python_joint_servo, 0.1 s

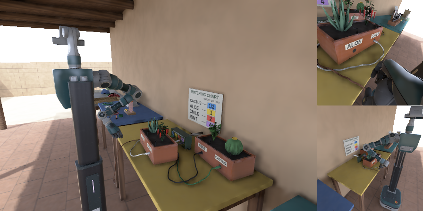R joints 47 60 -113 126 -117 91 80, 124 -282 72, 6 -39 -92, -99 -12 -1, 16, tips 17 25 106, 17 69 108, 7 44 74, -10 40 66, -21 40 59. Torso joints 891. Base. Camera -1113 142 626, 82 -52 -23, -54 -84 -1
arm.servo_j([0.822, 1.053, -1.966, 2.208, -2.051, 1.596, 1.399])
arm.gripper.move(0.016)
arm.move_thumb(0.017, 0.025, 0.106)
arm.move_index(0.017, 0.069, 0.108)
arm.move_middle(0.007, 0.044, 0.074)
arm.move_ring(-0.010, 0.040, 0.066)
arm.move_little(-0.021, 0.040, 0.059)
torso.move(0.891)
base.move(0.000, 0.000, 0.000)

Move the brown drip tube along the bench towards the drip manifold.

arm.servo_j([0.787, 1.073, -1.977, 2.120, -2.081, 1.521, 1.337])
arm.gripper.move(0.013)
arm.move_thumb(0.017, 0.027, 0.106)
arm.move_index(0.017, 0.067, 0.107)
arm.move_middle(0.006, 0.044, 0.074)
arm.move_ring(-0.009, 0.040, 0.066)
